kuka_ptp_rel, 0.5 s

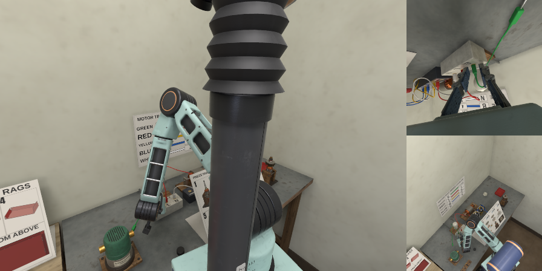R joints -6 55 30 133 51 -73 165, 499 114 76, 76 -25 -60, 31 95 -1, 29. Torso joints 407. Base. Camera -214 242 671, 84 -43 -34, -45 -89 2

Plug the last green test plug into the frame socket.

PTP_REL {A1 -0.32, A2 -7.11, A3 4.11, A4 4.79, A5 4.71, A6 2.57, A7 -3.96}
